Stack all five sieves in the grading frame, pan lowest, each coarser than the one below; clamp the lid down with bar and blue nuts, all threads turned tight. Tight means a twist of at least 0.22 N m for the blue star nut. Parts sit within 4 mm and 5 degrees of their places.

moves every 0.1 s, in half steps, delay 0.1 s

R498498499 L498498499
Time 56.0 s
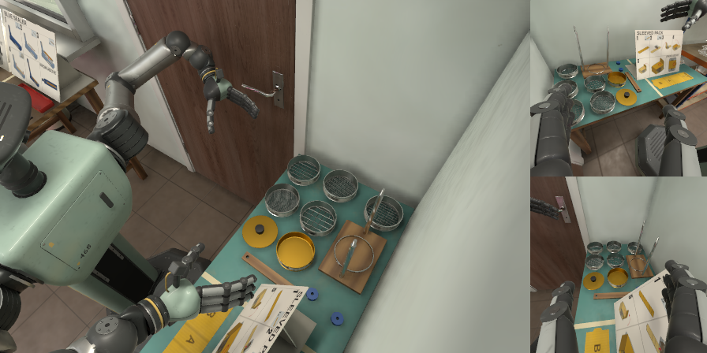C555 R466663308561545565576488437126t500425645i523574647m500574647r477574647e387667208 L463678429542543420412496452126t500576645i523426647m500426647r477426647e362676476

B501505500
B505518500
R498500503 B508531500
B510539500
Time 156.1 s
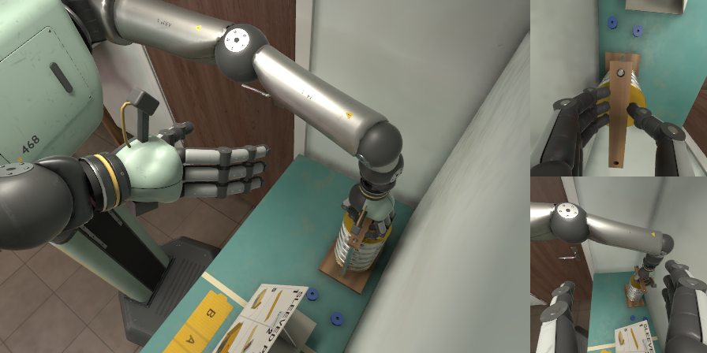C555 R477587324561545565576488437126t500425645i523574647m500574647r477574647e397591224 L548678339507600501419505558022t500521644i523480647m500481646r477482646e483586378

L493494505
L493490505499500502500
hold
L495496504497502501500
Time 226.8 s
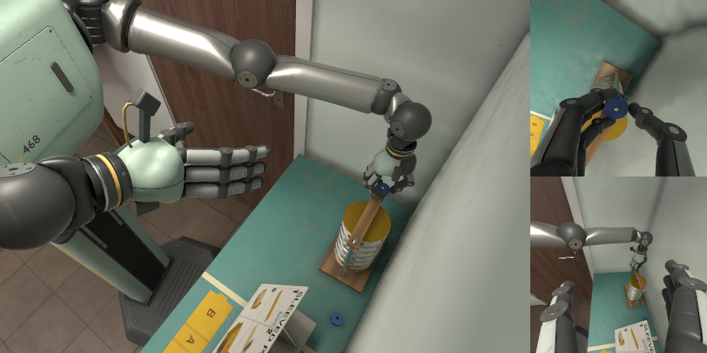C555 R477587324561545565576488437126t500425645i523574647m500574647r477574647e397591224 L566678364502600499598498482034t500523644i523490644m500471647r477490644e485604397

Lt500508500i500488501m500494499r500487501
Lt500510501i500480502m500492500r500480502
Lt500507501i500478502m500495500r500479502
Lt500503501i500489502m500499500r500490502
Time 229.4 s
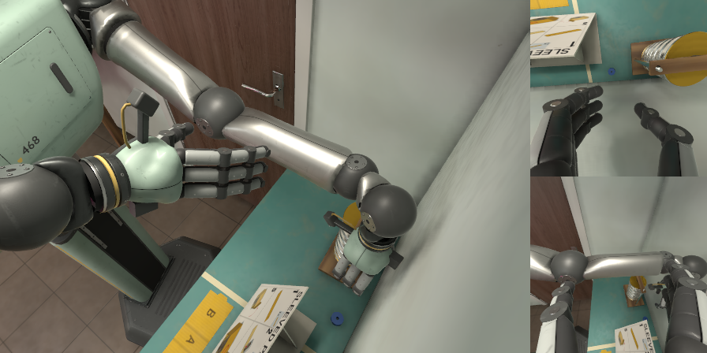C555 R477587324561545565576488437126t500425645i523574647m500574647r477574647e397591224 L537664305502600500566499575046t500532645i523469646m500469647r477469647e469608364

L485494482498488499500
L494496499500496500500
hold
hold
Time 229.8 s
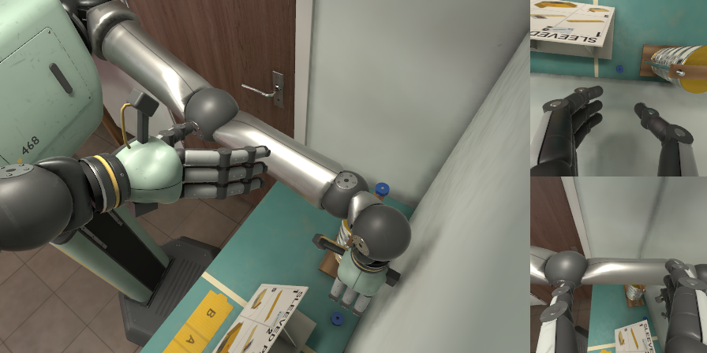C555 R477587324561545565576488437126t500425645i523574647m500574647r477574647e397591224 L534663298502600500557499582046t500532645i523469646m500469647r477469647e468605361

L493496508498514499500
L492494514498526499500
L493496517497528501500
L494496515497524501500
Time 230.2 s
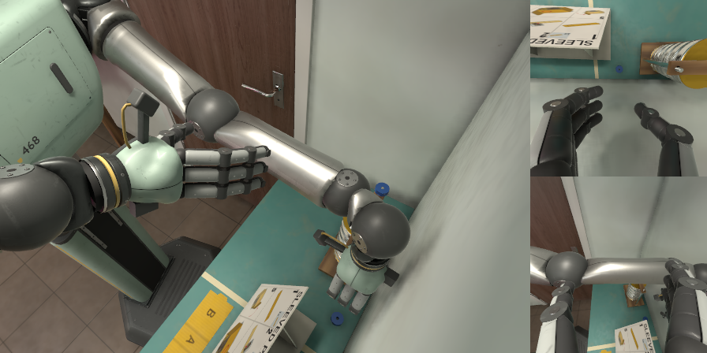C555 R477587324561545565576488437126t500425645i523574647m500574647r477574647e397591224 L534663299503600499564499577046t500532645i523469646m500469647r477469647e467607361

L496496511500514500500
hold
hold
L495498504
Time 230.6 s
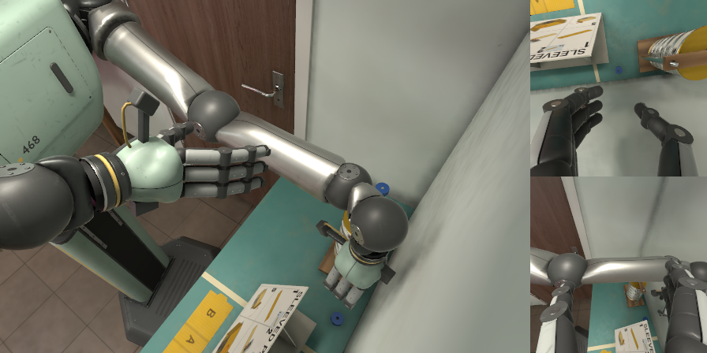C555 R477587324561545565576488437126t500425645i523574647m500574647r477574647e397591224 L534663300502600499573499569046t500532645i523469646m500469647r477469647e468608362

hold
R498502503 L494502506e500502500
R500510504e502514501 L497510505e501508498
R498520503e502524501 L497518505e503514499
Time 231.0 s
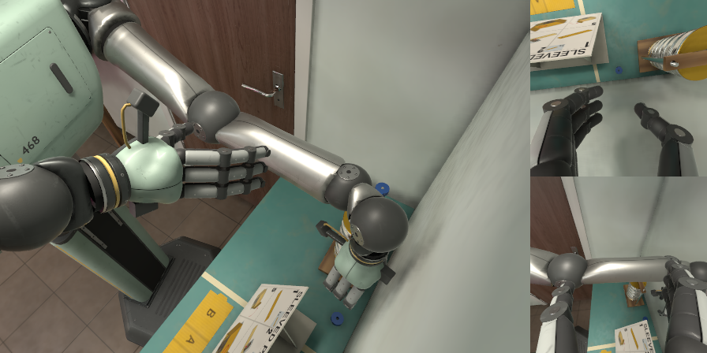C555 R477587324561545565576488437126t500425645i523574647m500574647r477574647e397591224 L534663300502600499572499569046t500532645i523469646m500469647r477469647e467609362

R498528503e502532501 L498526503e504520500
R498534503e502538501 L496534503e503528499
R498542503e502544501 L495540504e503532499
R498548503e499548502 L495546504e504532500
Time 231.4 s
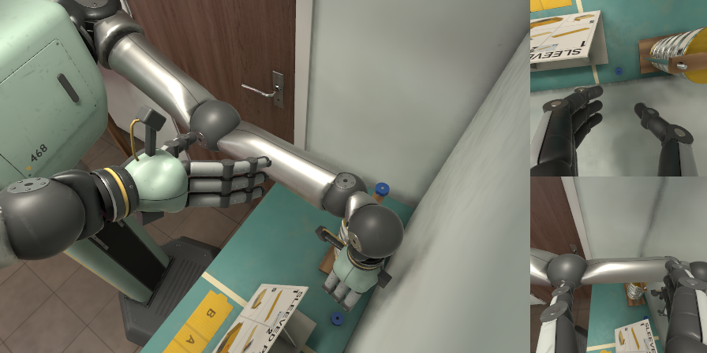C555 R477594324561545565576488437126t500425645i523574647m500574647r477574647e397597224 L534669300502600499572499569046t500532645i523469646m500469647r477469647e467615362

R498550503e497550501 L497550505e504534500
R498544503e500546500 L497544505e504532500
R498540503e502544501 L497540505e503534499
R498540503e502544501 L497538505e503534499
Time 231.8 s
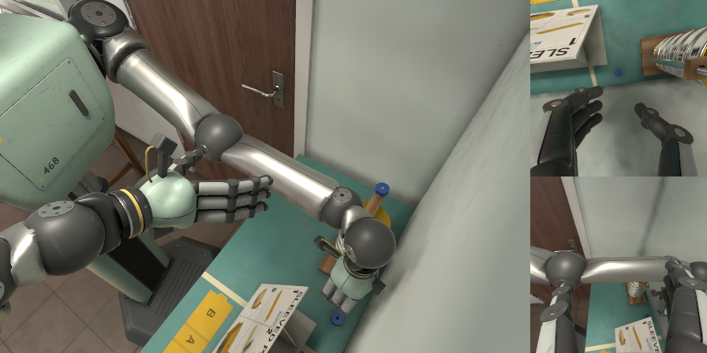C555 R477604324561545565576488437126t500425645i523574647m500574647r477574647e397607224 L534680300502600499572499569046t500532645i523469646m500469647r477469647e467624363

R498540503e502544501 L495538504e503532499
R498538503e502542501 L496538503e504530500
R498538503e502542501 L498538503e503532499
R498538503e502542501 L497536505e503532499
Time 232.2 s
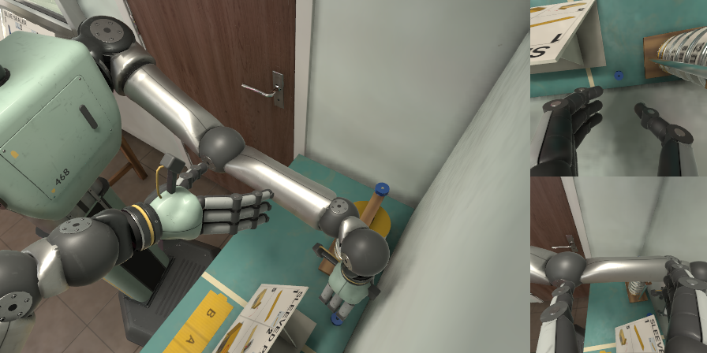C555 R477613324561545565576488437126t500425645i523574647m500574647r477574647e397616224 L534689300502600499572499569046t500532645i523469646m500469647r477469647e467633362

R498536503e502540501 L495536504e503532499
R498538503e502542501 L495538504e504532500
R498540503e502544501 L495540504e503534499
R498538503e502542501 L498538503e503532499
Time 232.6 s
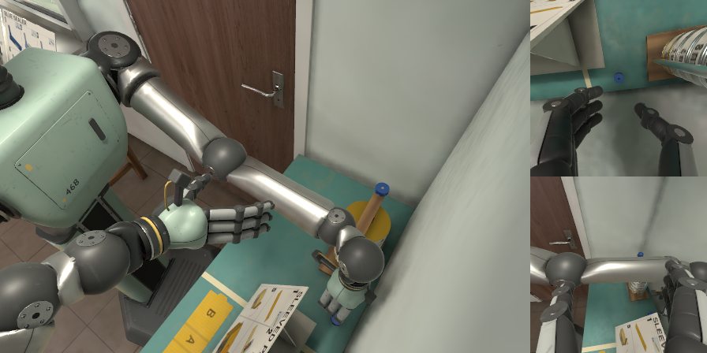C555 R477622324561545565576488437126t500425645i523574647m500574647r477574647e397625224 L533698300502600499572499569046t500532645i523469646m500469647r477469647e467642362

R500538504e502542501 L498538503e503530499
R498540503e500542500 L497538505e504530500
R498536503e500540500 L497536505e504532500
R498538503e502542501 L496536503e503534499
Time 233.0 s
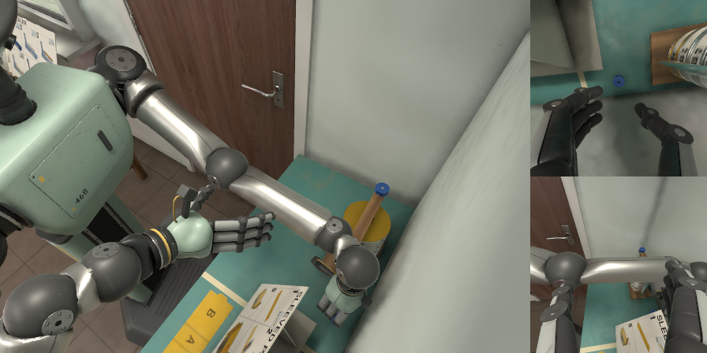C555 R477631324561545565576488437126t500425645i523574647m500574647r477574647e397634224 L534707300502600499573499569046t500532645i523469646m500469647r477469647e467651363

R498542503e502544501 L496540503e503534499
R498540503e502544501 L496540503e503534499
R498540503e502546501 L497540505e503536499
R498540503e502544501 L497538505e503536499
